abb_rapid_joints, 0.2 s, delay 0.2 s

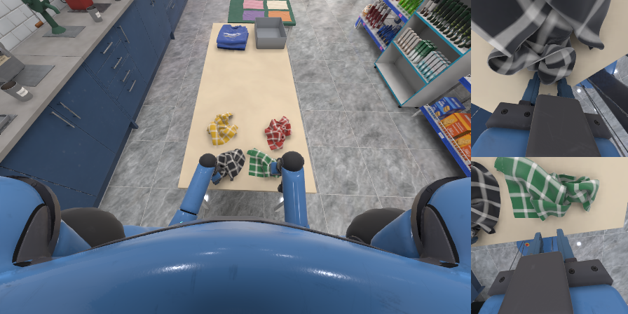R joints -4 -12 130 -1 -106 4, 383 -195 142, 21 0 -98, 0 -100 0, 30. L joints -17 -4 100 0 -96 -37, 396 118 15, 0 0 -100, -81 -58 0, 37. Torso joints 743. Base. Head 0 62. Camera 94 0 850, 47 0 -88, 0 -100 0
T_ROB_R: MoveAbsJ [-4.5,-12.4,130.1,-0.9,-105.5,4.4], vmax, fine, tool0;
T_ROB_R: g_MoveTo 30.2;
T_ROB_L: MoveAbsJ [-17.1,-4.2,100.1,0.0,-95.6,-37.1], vmax, fine, tool0;
T_ROB_L: g_MoveTo 37.1;
Set_torso [743.3];
Set_base [0.0,0.0,0.0];
Set_head [0.1,62.0];

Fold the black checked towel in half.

T_ROB_L: MoveAbsJ [-17.1,-4.2,100.2,0.0,-95.7,-37.1], vmax, fine, tool0;
T_ROB_L: g_MoveTo 31.1;
Set_base [0.0,0.1,0.0];
